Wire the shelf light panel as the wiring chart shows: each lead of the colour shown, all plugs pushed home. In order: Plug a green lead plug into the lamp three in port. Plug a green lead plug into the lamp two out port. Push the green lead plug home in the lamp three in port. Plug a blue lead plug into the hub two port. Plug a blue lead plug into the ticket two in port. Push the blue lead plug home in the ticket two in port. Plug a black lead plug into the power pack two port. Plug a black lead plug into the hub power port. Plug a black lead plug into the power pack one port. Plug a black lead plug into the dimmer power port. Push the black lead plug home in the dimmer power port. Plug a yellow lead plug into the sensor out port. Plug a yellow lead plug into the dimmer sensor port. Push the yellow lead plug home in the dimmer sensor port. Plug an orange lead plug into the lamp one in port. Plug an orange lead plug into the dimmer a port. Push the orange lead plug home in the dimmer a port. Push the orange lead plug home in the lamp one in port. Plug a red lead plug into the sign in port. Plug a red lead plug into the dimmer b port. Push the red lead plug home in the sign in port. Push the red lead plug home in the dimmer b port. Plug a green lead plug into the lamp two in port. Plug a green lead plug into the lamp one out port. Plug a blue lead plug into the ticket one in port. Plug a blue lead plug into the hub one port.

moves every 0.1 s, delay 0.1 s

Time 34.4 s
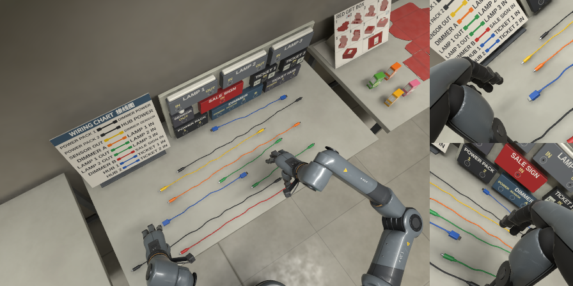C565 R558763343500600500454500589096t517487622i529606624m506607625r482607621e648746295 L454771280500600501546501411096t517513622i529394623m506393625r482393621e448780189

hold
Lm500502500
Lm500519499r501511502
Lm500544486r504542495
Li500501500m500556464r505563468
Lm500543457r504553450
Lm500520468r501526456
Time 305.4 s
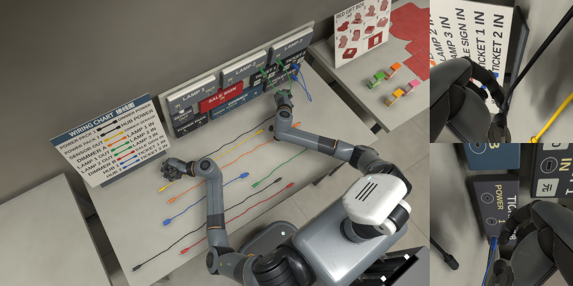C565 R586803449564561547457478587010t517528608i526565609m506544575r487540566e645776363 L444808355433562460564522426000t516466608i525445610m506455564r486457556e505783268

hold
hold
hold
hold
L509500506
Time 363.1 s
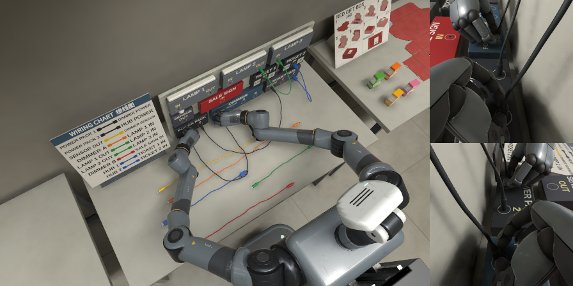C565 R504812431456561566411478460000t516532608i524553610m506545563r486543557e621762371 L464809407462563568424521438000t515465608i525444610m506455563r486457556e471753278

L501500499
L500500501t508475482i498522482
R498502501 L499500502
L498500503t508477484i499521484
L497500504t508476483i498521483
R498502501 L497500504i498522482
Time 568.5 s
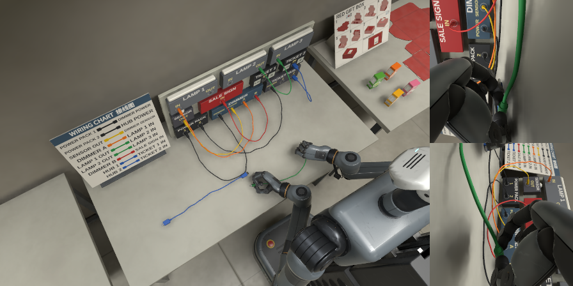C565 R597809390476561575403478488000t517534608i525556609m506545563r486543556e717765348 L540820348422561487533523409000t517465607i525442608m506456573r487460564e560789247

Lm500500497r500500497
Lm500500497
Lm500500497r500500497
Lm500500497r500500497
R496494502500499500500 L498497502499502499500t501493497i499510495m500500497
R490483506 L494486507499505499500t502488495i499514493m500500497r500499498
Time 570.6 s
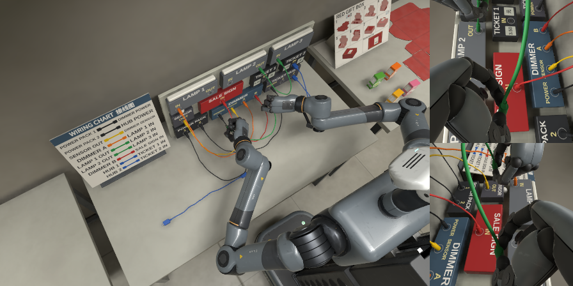C565 R551762421463563568407479469000t516534608i525556609m506545563r486543556e680744398 L510766394440562550451521415000t516465607i525443610m506455563r486457556e511770268

R468474522500496500500t504516492i499485490 L477470533500518499500
R471476520500496500500 L479472530500517499500
R476479517500496500500 L481475524500514499500
R484485511 L487483516499509499500
R493493504 L495493507499504499500
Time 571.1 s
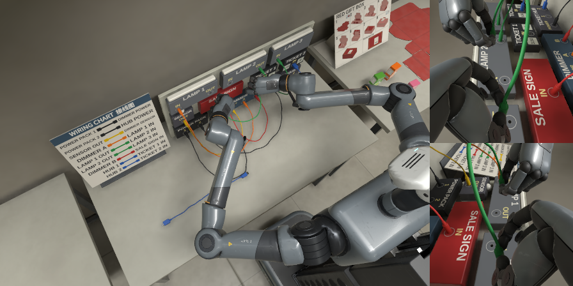C565 R534749433458564564410479462000t516535608i525556609m506545563r486543556e664731404 L499750411459563567427521435000t516465607i525443610m506455563r486457556e496745279

Rt503514493i499486491 Lt504487494i499514491
Rt502509496i499490494 Lt503492497i499510494
Rt502507497i499492495 Lt502494498i499508495
hold
hold
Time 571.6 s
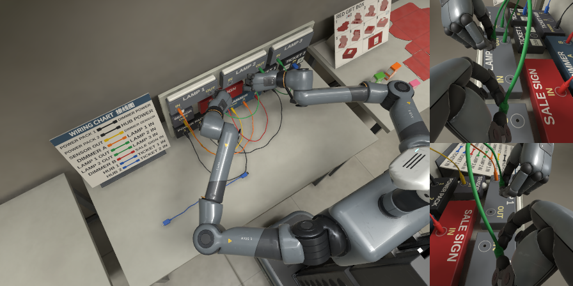C565 R533747434457563564410479461000t516535608i525556609m506545563r486543556e662730404 L498748413462563567425521438000t517465607i525443610m506455563r486457556e495742281

hold
hold
L501509505t502490496i499511493
L501517510t503489495i499512492
L500518513
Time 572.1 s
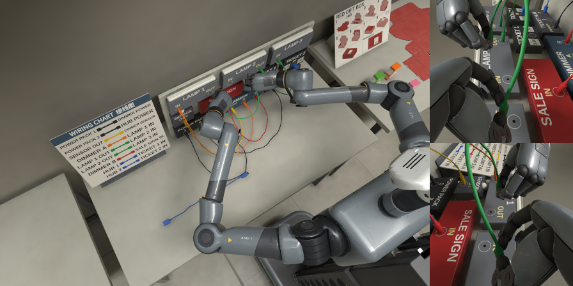C565 R533747434457563564410479461000t516534608i525556609m506545563r486543556e662730404 L498751414462564567425521438000t517465608i525443609m506455563r486457556e496743281

L499515513
L498509510
L498504506
L498501505
L497500505
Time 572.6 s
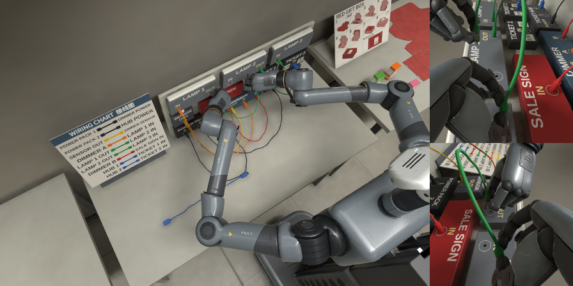C565 R533748434457563564410479461000t516534608i525556609m506545563r486543556e662730404 L497756420462563567425521438000t517465608i525443609m506455563r486457556e497746286

L498500504
hold
hold
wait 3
L500499499
hold
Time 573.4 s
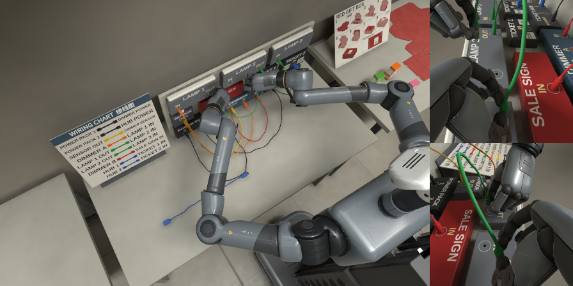C565 R532748434457563564410479461000t516534608i525556609m506545563r486543556e662730404 L497756421462563567425521438000t517465608i525443609m506455563r486457556e498746288

L500499500
hold
hold
L499500501
L498500503
L498499503
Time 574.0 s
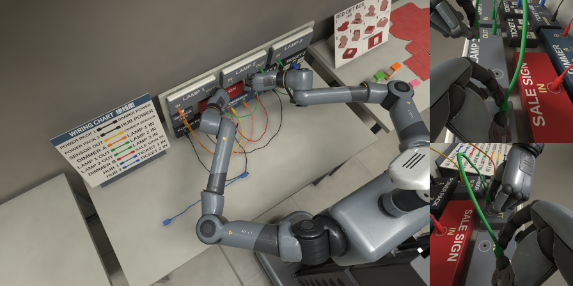C565 R532748434457563564410479461000t516534608i525556609m506545563r486543556e662730404 L496756422462563567425521438000t517465608i525443609m506455563r486457556e497746288

L498499503
Rt503507497 L498500502
L498500502
L498500502
hold
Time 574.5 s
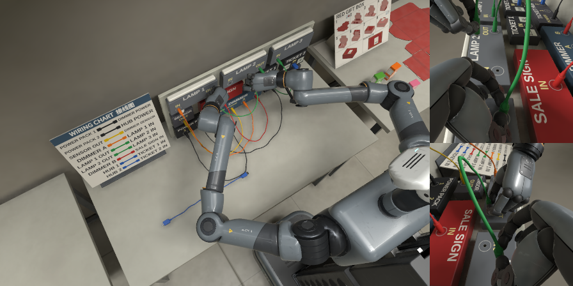C565 R533748434457563564410479461000t517534608i525556609m506545563r486543556e662730404 L495756423462563567425521438000t517465608i525443609m506455563r486457556e498745290

L499500502
hold
L499500501t503487493i499513492
Lt503487494
hold
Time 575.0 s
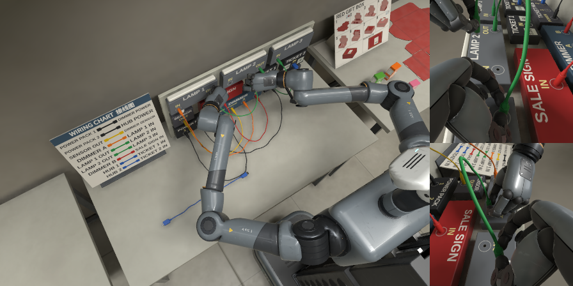C565 R533747434457563564410479461000t517534608i525556609m506545563r486543556e662730404 L495756424462563567425521438000t517465608i525443609m506455563r486457556e498745290

hold
L499500501t503488494i499512493
L500500502
L499500503t503485492i499514491
L498501503t503483491i499516490
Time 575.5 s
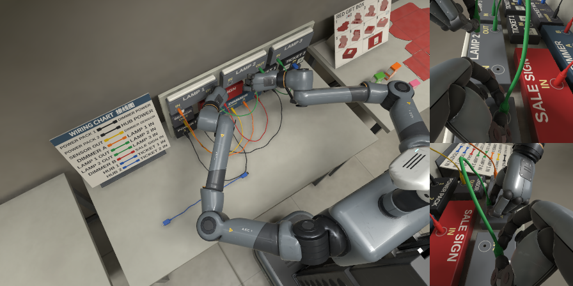C565 R533747434457563564410479461000t517534608i525556609m506545563r486543556e662730404 L495756424462563567425521438000t517465608i525444609m506455563r486457556e498745291

R500500501 L498501503t504481489i499518487
L498501504t504478488i498520486
L497500504t505476486i499522484
Lt505475485i498522483
hold
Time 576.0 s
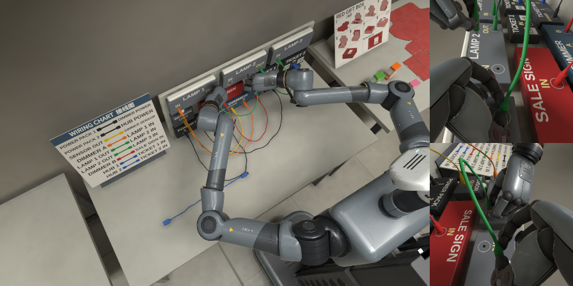C565 R533747434457563564410479461000t517534608i525556609m506545563r486543556e662730404 L494756424462564567425522437000t517465608i525443609m506455563r486457556e498745291

hold
L498501504
L498501505
hold
L498501504
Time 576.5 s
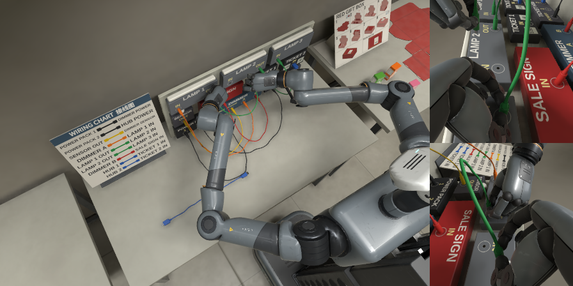C565 R533747434457563564410479461000t517534608i525556609m506545563r486543556e662730404 L494756425462564567425521437000t517465608i525443609m506455563r486457556e498745292

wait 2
L499501504
L499501505
L499501505
L499501505
hold
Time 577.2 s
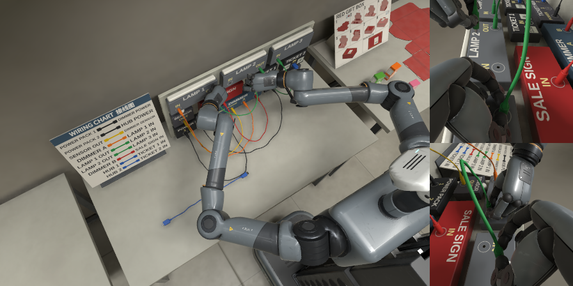C565 R533747434457563564410479461000t517534608i525556609m506545563r486543556e662730404 L494756425462563567425521437000t517465608i525444609m506455563r486457556e498745292

hold
L499501505
hold
L499501506
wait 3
L501501504
L503501502
L504501500
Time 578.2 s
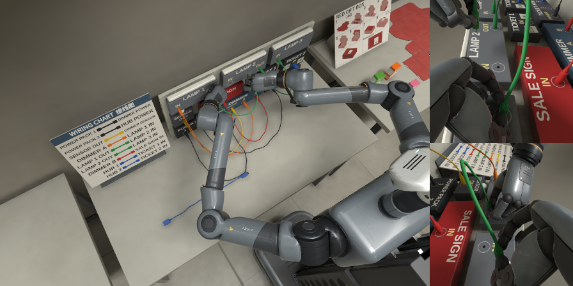C565 R532747434457563564410479461000t517534608i525556609m506545563r486543556e662730404 L494756425462563567425521437000t517465608i525444609m506455563r486457556e498745292

L505501500
L505501500
hold
hold
L503501502
L501501504
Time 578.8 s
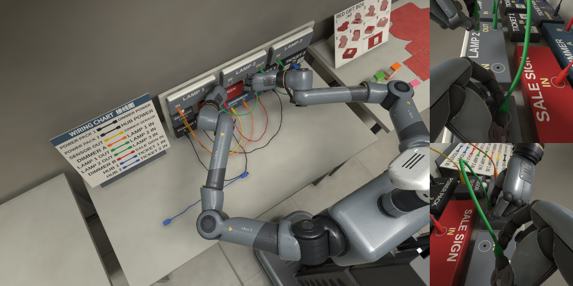C565 R532747434457563564410479461000t517534608i525556609m506545563r486543556e662730404 L494756425462563567425521437000t516465608i525444610m506455563r486457556e498745292

L500501505
L499501505
L499501505
hold
L501501504
L503501503t505480489i499517488
L503501502t501493497i499506497
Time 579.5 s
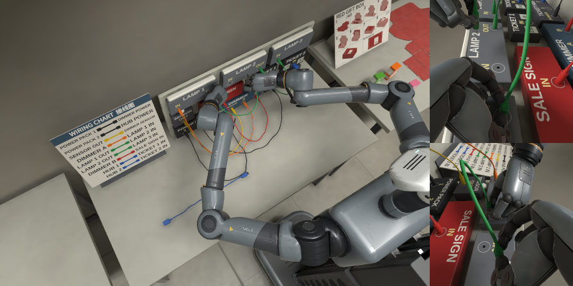C565 R533747433457563564410479461000t517534608i525556609m506545563r486543556e662730404 L494756425462563567425521437000t516465608i525444610m506455563r486457556e498745292

Lt500501500i500499500
hold
Lt500502500i500497500
Lt500502500i500497500
Lt501505500i501493500m500501502r500501502
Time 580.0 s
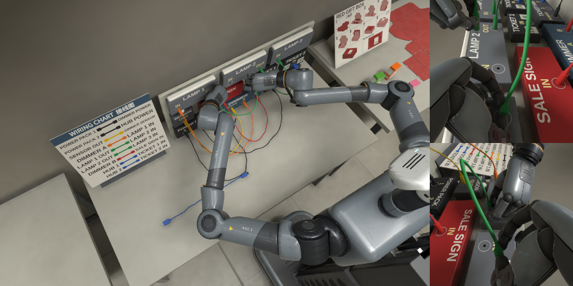C565 R533747434457563564410479461000t517534608i525556609m506545563r486543556e662730404 L495756425462563567425521437003t516468608i525443610m506455563r486457556e498745292

Lt501506501m500501505r500501505
Lt502505500m500500506r500503506
Lt501503499m500500506r500502506
L500498498t500499499m500500506r500501505
L501490491t500497499m500501505r500499504
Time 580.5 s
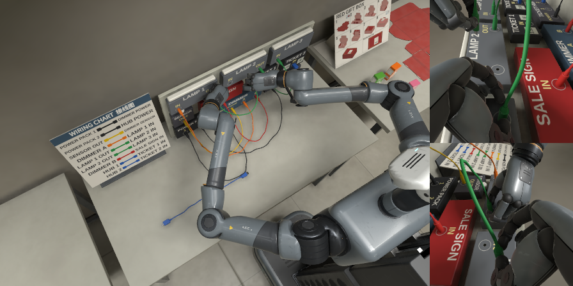C565 R533747434457563564410479461000t517534608i525556609m506545563r486543556e663730404 L495756426462563567425521438012t517475608i525436610m506456569r487460562e498745293

L503481483t500497500r500500503
R500500499 L504478478i500500499m500500502r500500502
L503480479
L501489487
hold
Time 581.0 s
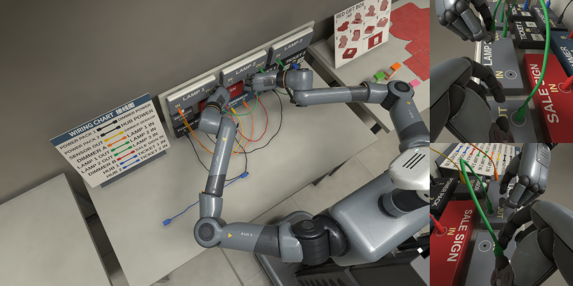C565 R533747434457563564410479461000t517534608i525556609m506545563r486543556e662730404 L496748417462563567425521438009t517472608i525436609m506456575r487460567e496742285

R500500501 L500500501
hold
hold
hold
R493500492 L495500489
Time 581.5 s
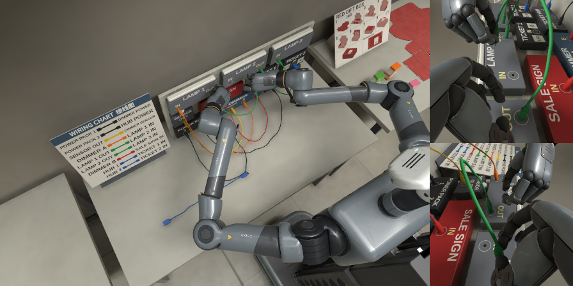C565 R532748434457563564410479461000t517534608i525556609m506545563r486543556e662730404 L496747416462563567425521438009t517472608i525436609m506456575r487460567e495741284

R485500486 L489500479
R480499486 L486500475
R480499490 L488500477
R488501495 L494500487
R497500500
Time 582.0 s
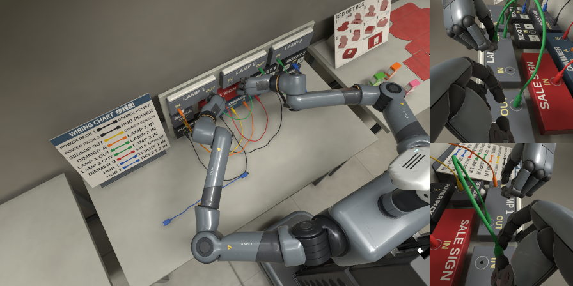C565 R525747429457564564410479461000t517534608i525556609m506545563r486543556e655732404 L491747406462563567425521438009t517472608i525436609m506456575r487460567e494739274

L501499501
hold
hold
hold
hold
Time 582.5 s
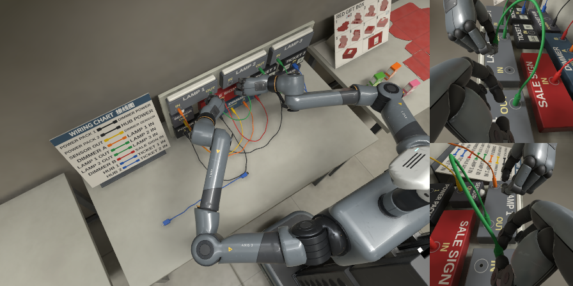C565 R524747429457563564410479461000t517534608i525556609m506545563r486543556e654732404 L491746406462563567425521438009t517472608i525436609m506456575r487460567e494738273

L500500500
hold
R500499499 L499500499
hold
hold
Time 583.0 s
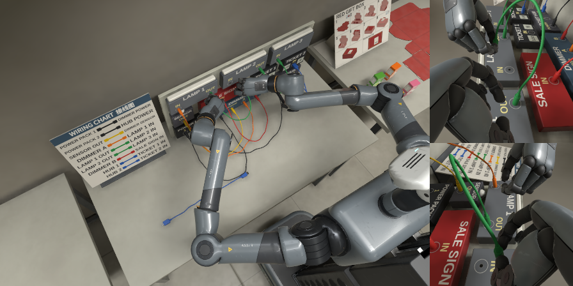C565 R524747429457563564410479461000t517534608i525556609m506545563r486543556e654732404 L491747405462563567425521438009t517472608i525436609m506456575r487460567e494738273

R500500500
R499504501t502510495i499490494r500500501
R495512504t502512494i499489493
R491518506i499488493
R489520507
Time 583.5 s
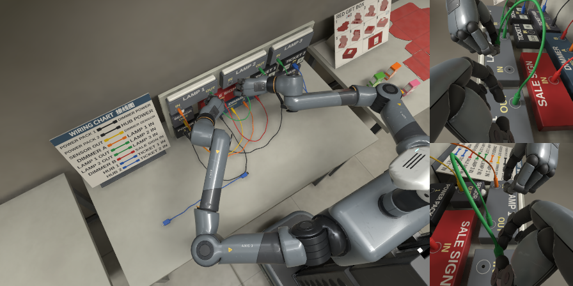C565 R523750429457563564410479461000t517534608i525556609m506545563r486543556e653733404 L491747405462563567425521438009t517472608i525436609m506456575r487460567e494738272

R491518508t503512494
R494511507
R495504506
R496500506
R497500505
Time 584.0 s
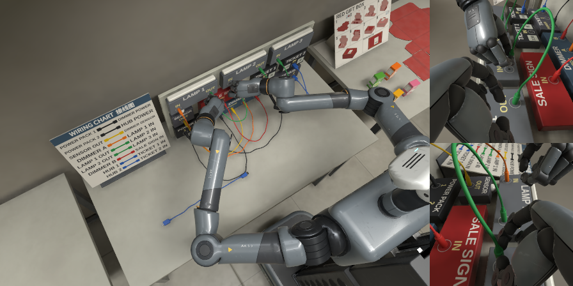C565 R518757433457564564410479461000t516534608i525556610m506545563r486543557e648736402 L491747405462563567425521438009t517472608i525436609m506456575r487460567e494738272

R498500503
hold
hold
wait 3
R501501501
hold
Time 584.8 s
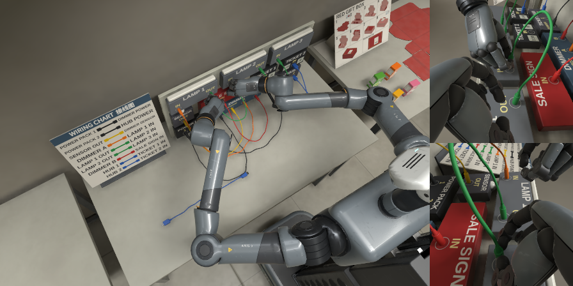C565 R517757435457563564410479461000t516534608i525556610m506545563r486543557e647736402 L491747405462563567425521438009t517472608i525436609m506456575r487460567e494738272

hold
hold
R499500500
R498501501
R498500502
R498500503
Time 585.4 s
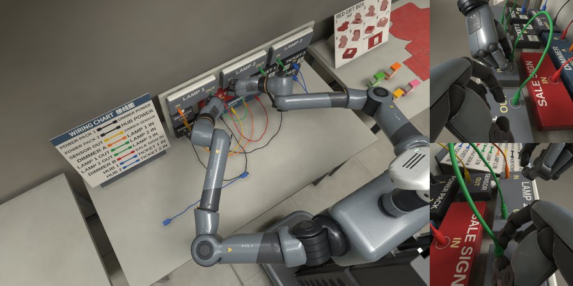C565 R517758435457563564410479461000t516534608i525556610m506545563r486543557e647736402 L491747405462563567425521438009t517472608i525436609m506456575r487460567e494738272

R498500503
R499500503
R500499503
R499500503
R499500503t504515493i499486491
